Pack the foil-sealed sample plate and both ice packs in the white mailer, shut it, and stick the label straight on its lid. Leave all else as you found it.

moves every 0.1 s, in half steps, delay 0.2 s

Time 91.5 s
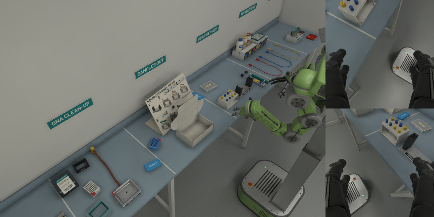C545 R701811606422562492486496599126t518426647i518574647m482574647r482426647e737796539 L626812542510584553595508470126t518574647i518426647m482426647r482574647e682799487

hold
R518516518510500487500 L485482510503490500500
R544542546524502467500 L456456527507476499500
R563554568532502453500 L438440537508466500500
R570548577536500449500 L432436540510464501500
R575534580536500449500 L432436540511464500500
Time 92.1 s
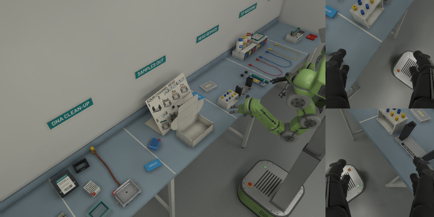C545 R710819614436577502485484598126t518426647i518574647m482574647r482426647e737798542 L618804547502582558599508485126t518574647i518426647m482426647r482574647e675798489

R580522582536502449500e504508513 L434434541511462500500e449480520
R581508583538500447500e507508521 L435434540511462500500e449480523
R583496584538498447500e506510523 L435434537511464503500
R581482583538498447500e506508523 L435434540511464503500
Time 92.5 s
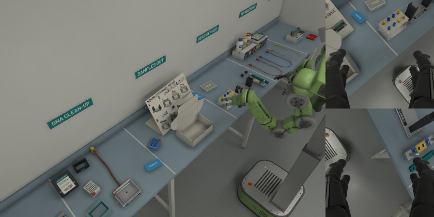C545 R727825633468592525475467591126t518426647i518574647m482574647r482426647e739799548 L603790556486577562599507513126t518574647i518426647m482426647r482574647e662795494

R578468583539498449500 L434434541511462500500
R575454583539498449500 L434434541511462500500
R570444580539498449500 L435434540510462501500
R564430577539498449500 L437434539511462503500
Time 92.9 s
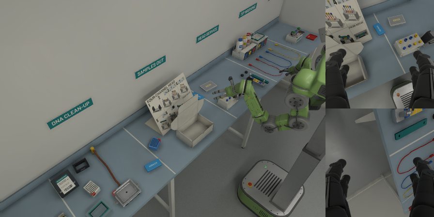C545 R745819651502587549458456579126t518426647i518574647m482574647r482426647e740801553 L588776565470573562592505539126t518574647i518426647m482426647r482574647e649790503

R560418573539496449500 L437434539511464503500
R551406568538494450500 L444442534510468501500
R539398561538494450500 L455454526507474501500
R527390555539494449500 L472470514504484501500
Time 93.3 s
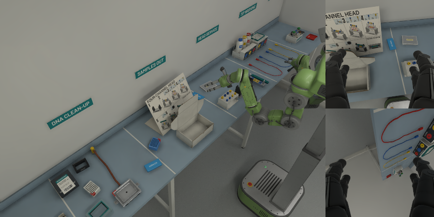C545 R758802668528565571439455565126t518426647i518574647m482574647r482426647e740802559 L574762574454568557578501562126t518574647i518426647m482426647r482574647e638783513

R519382549539494449500 L490488504504492501500
R509378542538492450500
R497376534538492450500
R485372527538492447500
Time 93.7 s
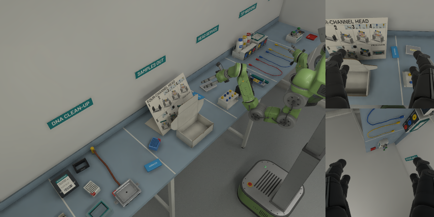C545 R763776680542530586421466551126t518426647i518574647m482574647r482426647e740803564 L570759576450567555573500568126t518574647i518426647m482426647r482574647e636781516

R475372523536492449500
R463376514536490449500
R453378507536490449500
R443380500535490447500
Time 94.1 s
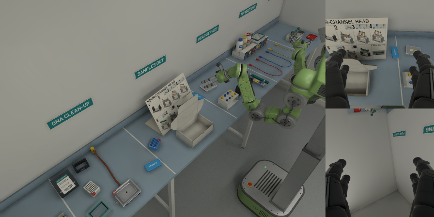C545 R758749685540491591409487539126t518426647i518574647m482574647r482426647e739803569 L570759576449567555573500568126t518574647i518426647m482426647r482574647e636781516

R433384493535488447500
R424392486535488447500
R415400481532488447500
R408410476531490446500
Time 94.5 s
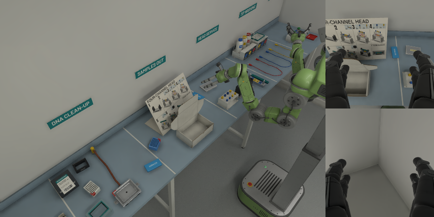C545 R743723685523456587407515533126t518426647i518574647m482574647r482426647e738802574 L570759576449567555573500568126t518574647i518426647m482426647r482574647e636781516

R401420469531488446500
R401436467529488448500
R411450465527490453500
R415460464525492457500
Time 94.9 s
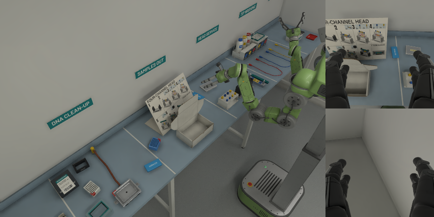C545 R722706680495435576416543532126t518426647i518574647m482574647r482426647e737798576 L570759576449567555573500568126t518574647i518426647m482426647r482574647e636781516

R405468462525492452500
R392478458525490446500e503434477
R388490457525488443500
R389502461525490443500e494476509 L500498500
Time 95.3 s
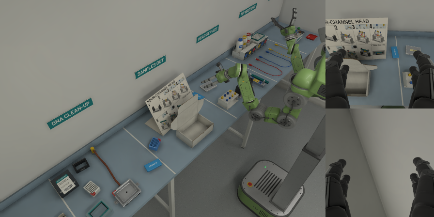C545 R700698671468429562433564538126t518426647i518574647m482574647r482426647e738783569 L570759576449567555573500568126t518574647i518426647m482426647r482574647e636781516

R394514462524492442500e493488516
R398524464522492440500e493492518
R406534467522492440500e492492520
R415542467522494440500e492492520
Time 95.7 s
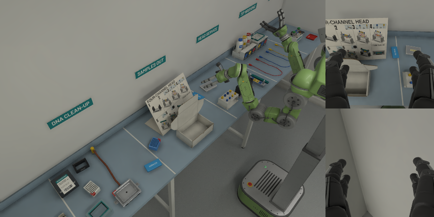C545 R676701664436440548462579548126t518426647i518574647m482574647r482426647e736780571 L570759576449567555573500568126t518574647i518426647m482426647r482574647e636781516

R422552471521496439500e492494520
R432558475518496439500e490490518
R442566482518498439500e489494520
R452570486518498439500e489492520
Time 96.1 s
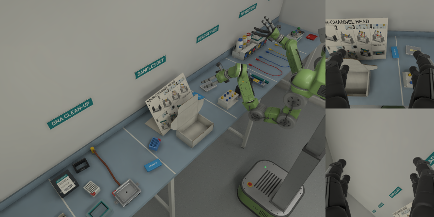C545 R658713658414467539496580560126t518426647i518574647m482574647r482426647e734779575 L570759576449567555573500568126t518574647i518426647m482426647r482574647e636781516

R465574493517500441500e487492521
R476574496515502439500e485494521 Le500500500
R490576501515504439500
R501572504514504441500
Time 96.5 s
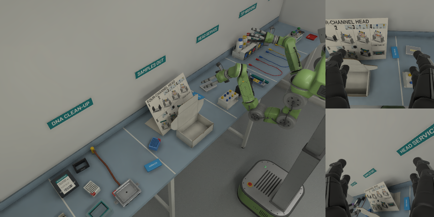C545 R649730656407502537530566569126t518426647i518574647m482574647r482426647e731778579 L570759576449567555573500568126t518574647i518426647m482426647r482574647e636781516

R514570508514506441500
R526568511512508439500
R537560514512508439500
R548554517511510441500
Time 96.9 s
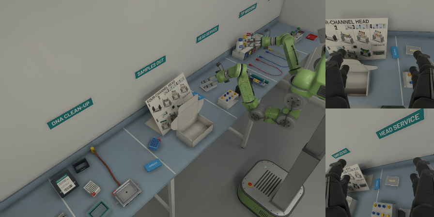C545 R652747659418538544557539573126t518426647i518574647m482574647r482426647e729774580 L570759576449567555573500568126t518574647i518426647m482426647r482574647e636781516

R560546519511512441500
R564534518510512445500
R541518510504508465500
R516504501501504487500
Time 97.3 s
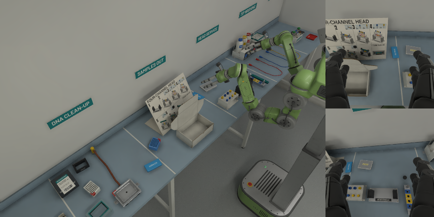C545 R664758663445564553572505569126t518426647i518574647m482574647r482426647e727770581 L570759576449567555573500568126t518574647i518426647m482426647r482574647e636781516

hold
hold
hold
hold
R501500496
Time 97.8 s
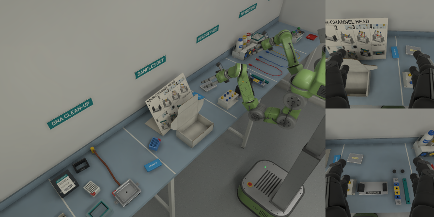C545 R666759664449567555573500568126t518426647i518574647m482574647r482426647e727769581 L570759576449567555573500568126t518574647i518426647m482426647r482574647e636781516

L503498497
hold
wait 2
R501502499 L503502497
R501512499e499512501 L501514499e499512501
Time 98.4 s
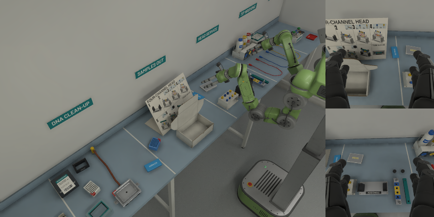C545 R666759663449567555573500568126t518426647i518574647m482574647r482426647e727769581 L570759576449567555573500568126t518574647i518426647m482426647r482574647e636781516

R503526497e499528501 L501528499e497528503
R501540499e499540501 L501540499e499540501
R501550499e500546500 L501548499e501546499
R501550499e500548500 L501548499e501546499
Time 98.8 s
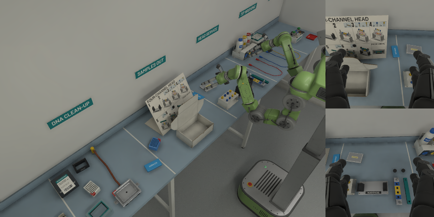C545 R666764663449567555573500568126t518426647i518574647m482574647r482426647e727775581 L570765576449567555573500568126t518574647i518426647m482426647r482574647e636787516

R501544499e499546501 L503544497e500544500
R503542497e499544501 L503544497e499544501
R503544497e499544501 L503544497e499544501
R501542499e499542501 L501542499e497542503
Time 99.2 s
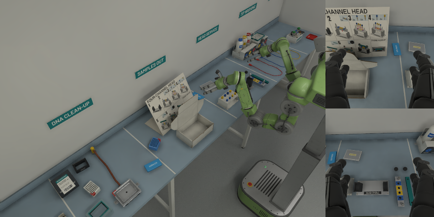C545 R666775663449567555573500568126t518426647i518574647m482574647r482426647e727785580 L570775576449567555573500568126t518574647i518426647m482426647r482574647e637797515

R501540499e499542501 L501540499e497542503
R501542499e499542501 L501542499e499542501
R501538499e497540503 L501538499e497538503
R501526499e496532507 L501526499e493530504
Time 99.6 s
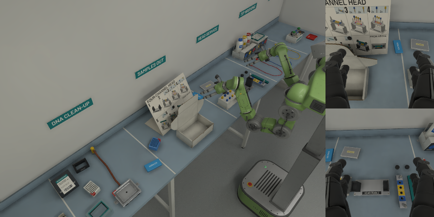C545 R666785663449567555573500568126t518426647i518574647m482574647r482426647e727795580 L570785576449567555573500568126t518574647i518426647m482426647r482574647e637806515

L503510497
hold
R503500497
hold
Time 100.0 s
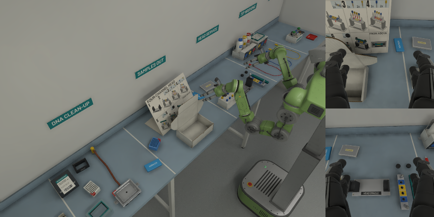C545 R666788664449567555573500568126t518426647i518574647m482574647r482426647e727799581 L570788576449567555573500568126t518574647i518426647m482426647r482574647e636810516

L501500499
L503500503499500499500t500498500i500502500m500502500r500498500
L523498528496498496500t500492500i500508500m500508500r500492500
L546496559491494492500t500488500i500512500m500512500r500488500
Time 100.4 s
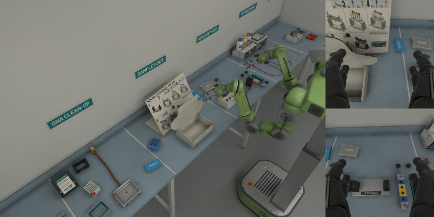C545 R666788663449567555573500568126t518426647i518574647m482574647r482426647e727799581 L570788576450567555573500568126t518573647i518427647m482427647r482573647e636810516

L544514580490492490500t500489500i500511500m500511500r500489500
L527534589491494492500t500492500i500511500m500511500r500489500
L509544579493496493500t500494500i500511500m500511500r500489500
L498544562496496496500t500495500i500511500m500511500r500489500
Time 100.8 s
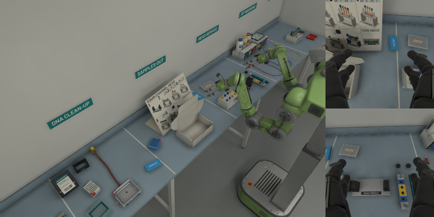C545 R666788663449567555573500568126t518426647i518574647m482574647r482426647e727799581 L578792592452574547570500571103t518560647i518440647m482440647r482559647e639806526

L490548552497498497500t500495500i500504500m500504500r500496500e497512528
Re499502504 L488552555499498499500t500493500i500504500m500504500r500496500e495514528
L483558559499498499500t500492500i500504500m500504500r500496500
L481560565497498497500t500501500i500507500m500507500r500494500
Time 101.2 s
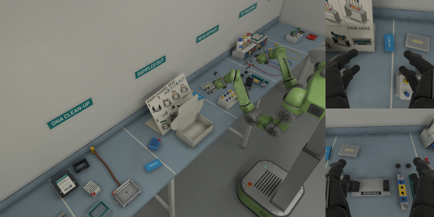C545 R666789663449567555573500568126t518426647i518574647m482574647r482426647e727799581 L576803605453577543568500573087t518553647i518449647m482449647r482551647e638808533

L478564565499498496500t500502500i500501500m500501500r500499500
L478566565500498497500t500498500i500500499m500500499r500499500
L478566565499498499500i500505500m500505500r500495500
L479562561499498499500t500498500i500499500m500499500r500500499
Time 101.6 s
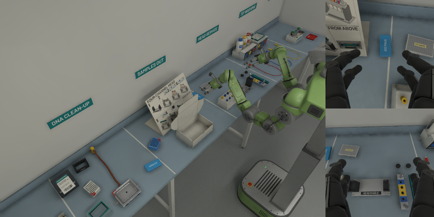C545 R666789664449567555573500568126t518426647i518574647m482574647r482426647e727799581 L572817620455579540567500575081t518551647i518453647m482453647r482547647e637807539

L487540538t500499499i500499500m500499500
L494514511t500499500r500503500
Lt500499500
hold
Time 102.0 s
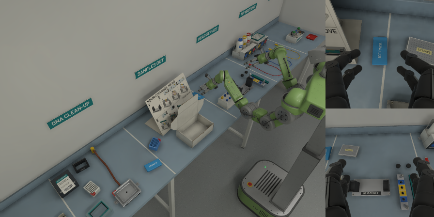C545 R666789664449567555573500568126t518426647i518574647m482574647r482426647e727799581 L569826629455580539566501575078t518548647i518454647m482454647r482546646e635805544

L501498496500500500500
hold
L492516506
L473550521
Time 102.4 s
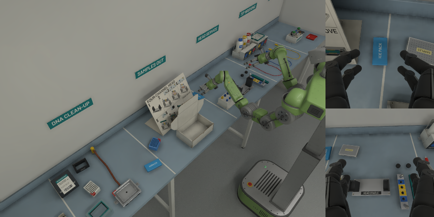C545 R666788663449567555573500568126t518426647i518574647m482574647r482426647e727799581 L569826629455580539566501575078t518547647i518453646m482453646r482547647e635805544

L459574533
L454582536
R500498497 L459572533t500495500i500505500m500505500r500495500
L469554523t500489500i500511500m500511500r500489500
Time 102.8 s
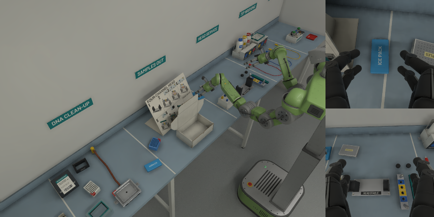C545 R666789664449567555573500568126t518426647i518574647m482574647r482426647e727799581 L562840635455581539566501575078t518547647i518453646m482453646r482547647e631803547

L482532513t500489500i500512500m500512500r500488500
L492518506501502501500t500489500i500512500m500512500r500488500
L496508501t500489500i500512500m500512500r500488500
L499504499t500497499i500504499m500504499r500496499
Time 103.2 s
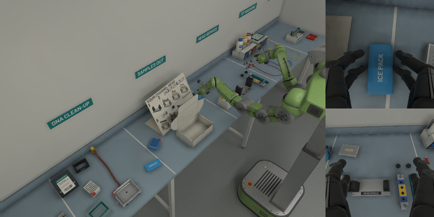C545 R666788663449567555573500568126t518426647i518574647m482574647r482426647e727799581 L557849640455580539566501575054t518535647i518465647m482465647r482536647e628800551

Lt500497498i500506498m500508498r500491498
Li500504499m500509498r500490498
L500502497i500504499
Lt500499500
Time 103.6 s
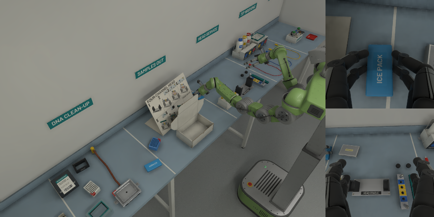C545 R666788663449567555573500568126t518426647i518574647m482574647r482426647e727799581 L557849640455580540566500575040t518529645i518473645m482467646r482534646e628799551

Li500501500
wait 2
L501480496
L503454494t500496499i500506498m500515497r500485497
L507422493t500491498i500513496m500522495r500478495
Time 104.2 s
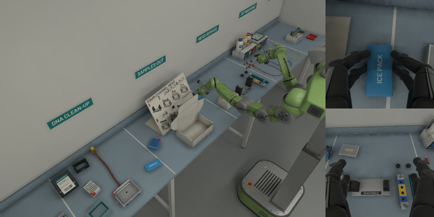C545 R666788664449567555573500568126t518426647i518574647m482574647r482426647e727799581 L557848640455580539567501575037t518528645i518475645m482466646r482534646e628799551

L513404487t500491498i500513496m500523494r500477494
L517390480i500508498
L517390472r500477494
L517400463500502500500i500500501
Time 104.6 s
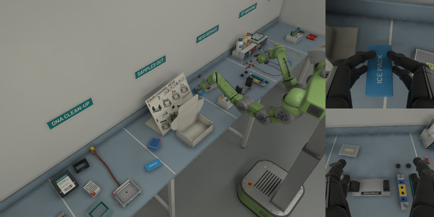C545 R666788663449567555573500568126t518426647i518574647m482574647r482426647e727799581 L558829637455580540567501575015t518519643i518487641m482467646r482534646e629797550

L515406456i500499500
L515408448499504499500
L517408443
L517410441499504499500
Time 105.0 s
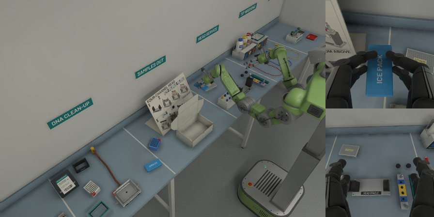C545 R666788664449567555573500568126t518426647i518574647m482574647r482426647e727799581 L562808629455580541568501573015t518518643i518487641m482467646r482534646e629794547

L517410441499504499500
L517416441500504500500
L517426441500504500500
L517438441499504499500
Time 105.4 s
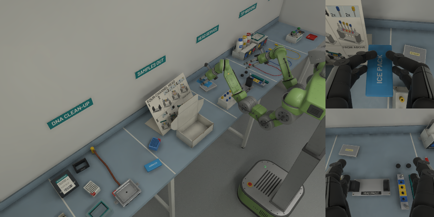C545 R666788663449567555573500568126t518426647i518574647m482574647r482426647e727799581 L566790616457580542570501571015t518518643i518487641m482467646r482534646e629789543

L518448439
L519458432499504499500
L522470424499506499500
L524490416
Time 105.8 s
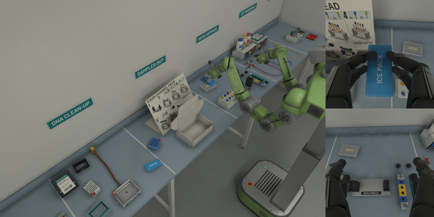C545 R666788663449567555573500568126t518426647i518574647m482574647r482426647e727799581 L569779604458580543572501569015t518518643i518487641m482467646r482534646e629786537

L526510414499506499500e527518436
L526530411499506499500
L528546409499506499500
Re499500501 L528556409499506499500e534556435
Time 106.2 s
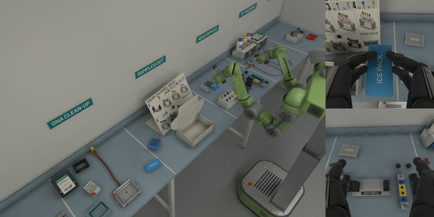C545 R666788663449567554573500568126t518426647i518574647m482574647r482426647e727799581 L575780586460580545575501566015t518518643i518487641m482467646r482534646e635790523

Re499498501 L524552416499506499500e532552442
L515532448
L507512482
hold
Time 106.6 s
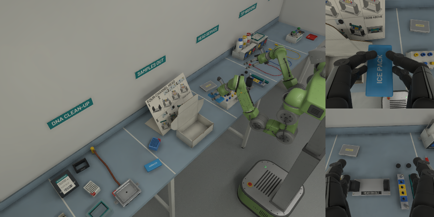C545 R666788663449567555573500568126t518426647i518574647m482574647r482426647e727799581 L579790570461580547578501563015t518518643i518487641m482467646r482534646e642800511

hold
L501498499
hold
L503498494
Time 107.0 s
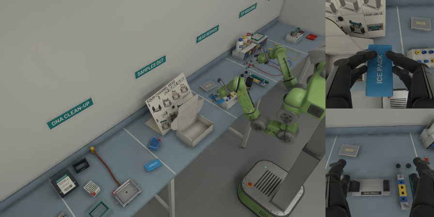C545 R666789664449567555573500568126t518426647i518574647m482574647r482426647e727799581 L579791570462580546578501563015t518518643i518487641m482467646r482534646e642800511

L501498496
hold
hold
hold
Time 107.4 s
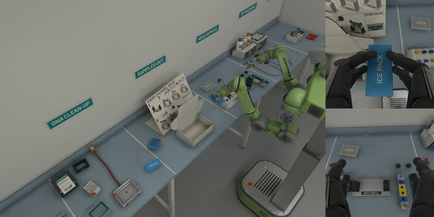C545 R666788663449567555573500568126t518426647i518574647m482574647r482426647e727799581 L579791569462580546578501563015t518518643i518487641m482467646r482534646e642800511

B500501501
B502508506
L501498496 B506520516
L496500493501500499500 B509534527
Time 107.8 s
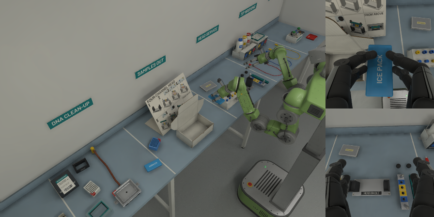C545 R665789663449567554573501568126t518426647i518574647m482574647r482426647e726799580 L579790568461580546577501564015t518518643i518487641m482467646r482534646e641800510

B512546536
B513553541
B514555542
B513551540
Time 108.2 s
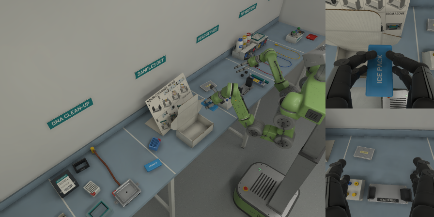C545 R633789648444567549566500575126t518426647i518574647m482574647r482426647e702799571 L556791545457580542570500571015t518518643i518487641m482467646r482534646e625800493

B511543535
B508532526
B504518515
hold
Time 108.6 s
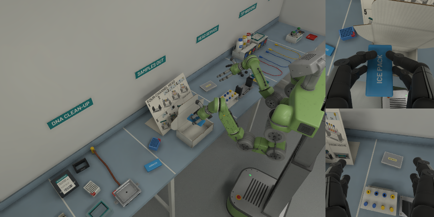C545 R601788627439567543558500582126t518426647i518574647m482574647r482426647e679799560 L536791517454580538563499578015t518518643i518487641m482467646r482534646e610800474

hold
hold
hold
hold
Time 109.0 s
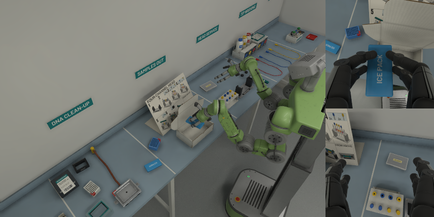C545 R601789627439567542557500582126t518426647i518574647m482574647r482426647e677799559 L536790516453580537562500578015t518518643i518487641m482467646r482534646e609800473

hold
hold
hold
hold
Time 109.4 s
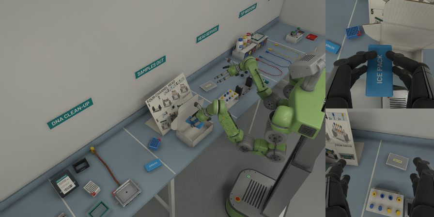C545 R599788626439567542557500582126t518426647i518574647m482574647r482426647e677799559 L535791515453580537562500579015t518518643i518487641m482467646r482534646e609800472

hold
hold
hold
hold
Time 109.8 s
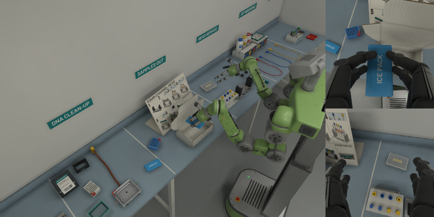C545 R600788626439567542557500582126t518426647i518574647m482574647r482426647e677799559 L536790516453580537562500579015t518518643i518487641m482467646r482534646e609800472

hold
hold
Rt500499500i500501500m500501500r500499500
Rt500493496i500507496m500507496r500493496
Rt500483490i500517491m500517491r500483491
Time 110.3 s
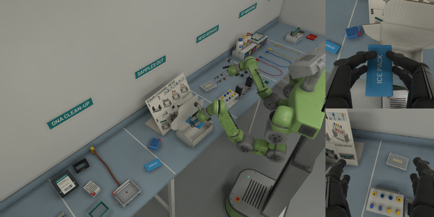C545 R600788626439567542557500582126t518426647i518574647m482574647r482426647e677799559 L535791516453580537562500579015t518518643i518487641m482467646r482534646e609800472

Rt500477484i500524485m500524485r500476485
Rt500480484i500522485m500522485r500478485
Rt500489490
hold
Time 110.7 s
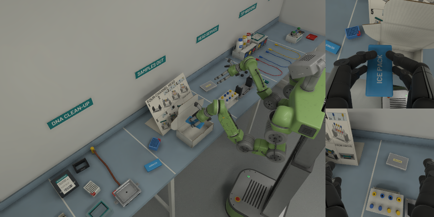C545 R600788626439567542557500582126t518403631i518596634m482596634r482404634e677799559 L535791516453580537562500579015t518518643i518487641m482467646r482534646e609800472

hold
hold
R497528523497508497500t500502501i500498501m500498501r500502501 L510528521500504500500
R493556547494518494500t500507506i500492505m500492505r500508505 L517556545500508500500t500503501i500497502m500519496r500481496
